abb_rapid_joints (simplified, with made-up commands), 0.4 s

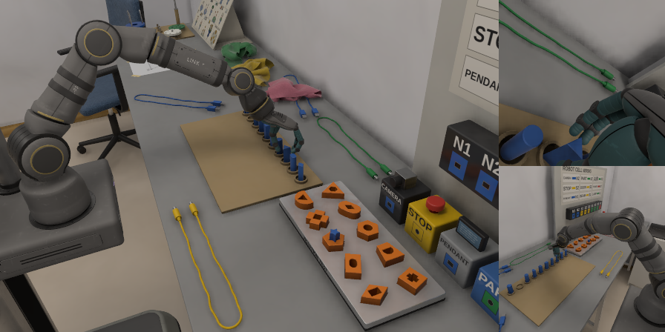R joints -20 38 -27 87 -8 26 40, 616 -34 53, 0 0 -100, 86 -51 0, 26, tips 13 20 105, 20 59 106, 6 59 105. Torso joints 525. Base. Camera 247 -883 635, 25 79 -56, 93 -35 -7
MoveAbsJ [-20.5,38.3,-26.5,87.1,-8.2,26.4,40.3], v10, fine, tool0;
g_MoveTo 26.4;
Set_thumb [12.8,20.0,104.7];
Set_index [19.7,58.9,105.7];
Set_middle [5.7,59.1,105.0];
Set_torso [525.1];
Set_base [0.0,0.0,0.0];

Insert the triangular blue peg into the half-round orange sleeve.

MoveAbsJ [-20.3,38.4,-26.5,87.1,-8.2,26.2,40.2], v10, fine, tool0;
g_MoveTo 19.2;
Set_thumb [12.8,26.0,104.7];
Set_index [19.7,51.9,105.8];
Set_middle [5.8,54.1,106.0];
Set_base [0.0,0.2,0.0];
